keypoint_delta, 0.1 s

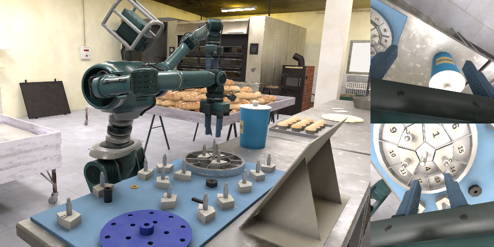R 115 279 1142, 0 100 1, 70 1 -71, 40. L 130 61 1494, 0 100 0, 36 0 93, 110. Base. Camera 436, 1 21 98, 100 -3 0

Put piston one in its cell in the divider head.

R525502451496499494505499504 L500500500
